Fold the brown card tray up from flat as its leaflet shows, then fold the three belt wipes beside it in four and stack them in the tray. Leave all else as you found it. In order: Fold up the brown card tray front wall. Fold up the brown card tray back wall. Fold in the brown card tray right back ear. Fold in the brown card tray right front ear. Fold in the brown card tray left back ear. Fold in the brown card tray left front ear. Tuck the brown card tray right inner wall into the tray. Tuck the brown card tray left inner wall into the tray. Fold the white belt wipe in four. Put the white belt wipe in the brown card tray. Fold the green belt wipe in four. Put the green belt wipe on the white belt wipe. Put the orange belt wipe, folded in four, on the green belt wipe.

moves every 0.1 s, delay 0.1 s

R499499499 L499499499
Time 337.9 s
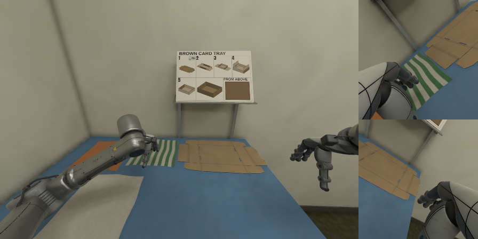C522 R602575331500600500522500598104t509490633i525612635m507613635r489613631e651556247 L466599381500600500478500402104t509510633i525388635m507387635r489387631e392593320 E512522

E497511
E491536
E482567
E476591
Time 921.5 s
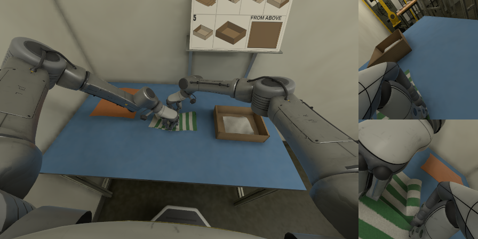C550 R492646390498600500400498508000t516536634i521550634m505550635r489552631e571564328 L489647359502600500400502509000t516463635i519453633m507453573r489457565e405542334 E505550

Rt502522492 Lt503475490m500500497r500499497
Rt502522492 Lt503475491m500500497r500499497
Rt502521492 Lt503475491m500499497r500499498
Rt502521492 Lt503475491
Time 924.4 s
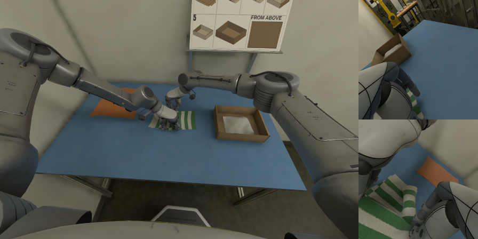C550 R491640390498600500400498508000t516537634i521550634m505548634r489552631e572560329 L489642355502600500400502510029t514480634i516419636m507453580r489456571e403537333 E505550

R500496499t502521493
R500497499t502521492
Rt502521492
Rt502521492
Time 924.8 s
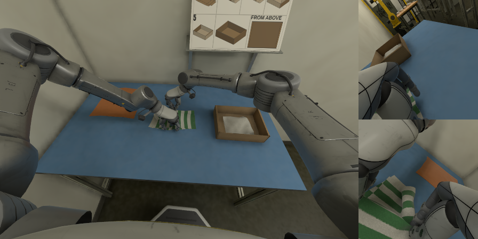C550 R491639390498600500400498508000t516537634i521550634m505548634r489552631e571560329 L489642355502600500400502510029t514480634i516419636m507453580r489456571e403537333 E505550

Rt502521492
Rt502521492
Rt502521492
Rt502521492
Rt502521492
Rt502521492 L501499501500499500500
Rt502521492 L501500503500497500500
Rt502521492 L500501505500496499500
Rt502521493 L500502506501496499500
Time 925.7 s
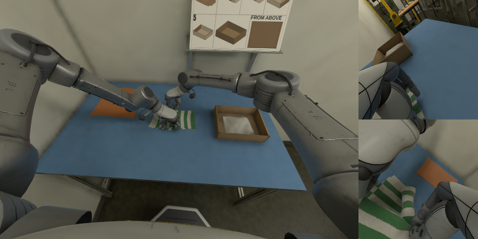C550 R491639390498600500400498508000t516537634i521550634m505548634r489552631e571560329 L489642356503600499400503506029t514480634i516419636m507453580r489456571e402538333 E505550

Rt502521493 L501502507501495499500
Rt502521492 L501503507500495500500
Rt502521492 L501504506500497500500
Rt502521492 L501505504500498500500
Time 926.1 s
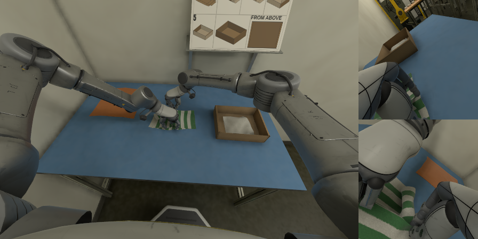C550 R491639390498600500400498508000t516537634i521550634m505548634r489552631e571560329 L489644360503600500400503500029t514480634i516419636m507453580r489456571e402540333 E505550

Rt502521492 L501505502
Rt502521492 L501504501
Rt502521492 L501503500
Rt502521492 L500503499
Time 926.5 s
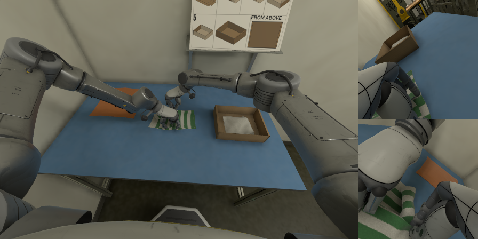C550 R491639390498600500400498508000t516537634i521550634m505548634r489552631e571560329 L489646361503600500400503499029t514480634i516419636m507453580r489456571e403542333 E505550

Rt502521492 L500502499
Rt502521492 L501501499
Rt502521492 L501501499
Rt502521493 Lt500500501
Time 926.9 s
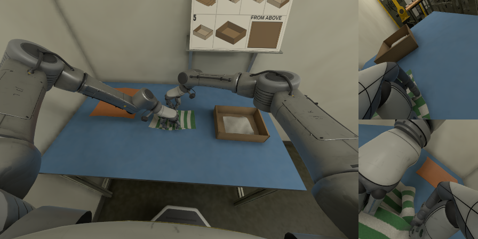C550 R491639391498600500400498508000t516537634i521550634m505548634r489552631e571560329 L489647361503600500400503499029t513481634i516419636m507453580r489456571e403543333 E505550

Rt502521493
Rt502521492 Lt500499501
Rt502521492 Lt500498500i500503500
Rt502521492 L501501499t501495500i500506500
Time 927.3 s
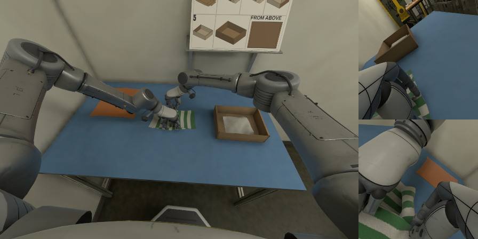C550 R491639391498600500400498508000t516537634i521550634m505548634r489552631e571560329 L489647361503600500400503499028t513480634i516419636m507453580r489456571e403542333 E505550

Rt502521492 L502501499t501492500i500506500
Rt502521492 L504501499t502489500i500507500
Rt502521492 L505501499t500499500i500507500
Rt502521492 L505502499t501489498i501509498m500500499r500500499
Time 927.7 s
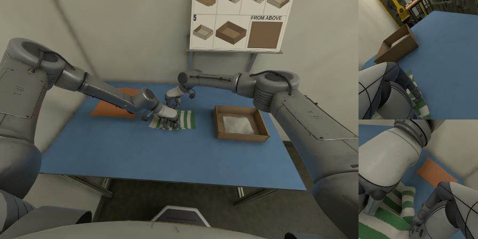C550 R491639391498600500400498508000t516537634i521550634m505548634r489552631e572560329 L490646361503600500400503499023t514479635i516428636m507453580r489456571e404542334 E505550

Rt502521492 L505502499t502478495i502517495m500500496r500500497
Rt502521492 L505502499t503469492i503522492
Rt502521492 L505501498t502477493i503516494m500500497r500500497
Rt502521492 L504499498t500489497i501507498m500500497r500500497
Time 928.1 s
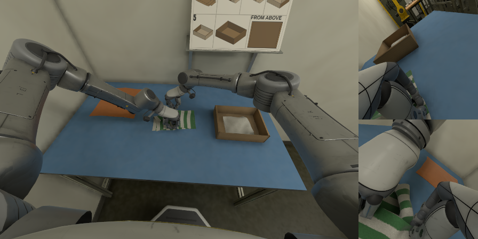C550 R491639390498600500400498508000t516537634i521550634m505548634r489552631e571560329 L492647361503600500400503499000t518458630i519446630m507453576r489456568e405543334 E505550

Rt502521492 L504498498t498511504i497484505m500501504r500500503
Rt502521493 Lm500501504
Rt502521493 L502499499
Rt502521492 Lt499507502i499494502m499500501
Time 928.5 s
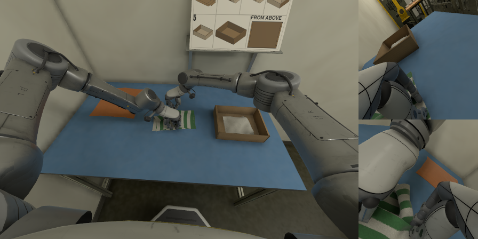C550 R491639391498600500400498508000t516537634i521550634m505548634r489552631e571560329 L493647361503600500400503499005t516465633i517434635m507453580r489456571e405543334 E505550

Rt502521492 L501499499t499506501i499494501
Rt502521492 Lt499507501
Rt502521492 L500500499i499493501
Rt502521492 Lt499505501
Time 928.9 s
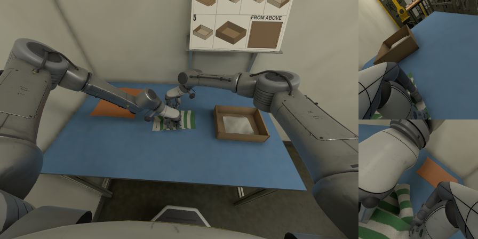C550 R491639391498600500400498508000t516537634i521550634m505548634r489552631e571560329 L493647361503600500400503499010t515469634i517432635m506453580r489456571e406543334 E505550

Rt502521492 Li499494501
Rt502521492 Li499494501
Rt502521492 Li499494501
Rt502521492 Li499494501
Rt502521492 Li499493501
Rt502521492
Rt502521492
Rt502521492 Lt500502501
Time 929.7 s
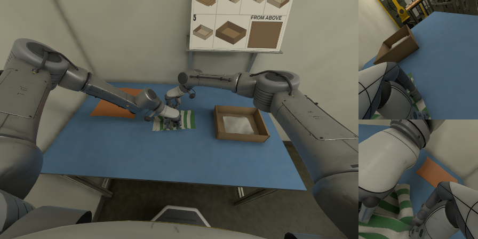C550 R491639391498600500400498508000t516537634i521550634m505548634r489552631e571560329 L493647361503600500400503499013t515469634i516428635m506453580r489456571e405543334 E505550

Rt502521492 Li499497501
Rt502521492
Rt502521492 Li499499501
Rt502521492
Rt502521492 Lt500501500i499499500
Rt502521492 Li499500500
Rt502521492
Rt502521492
Rt502521492 Li499501499
Rt502521492 L500502499500500501500
Rt502521492 L500503499500500502500t500500499
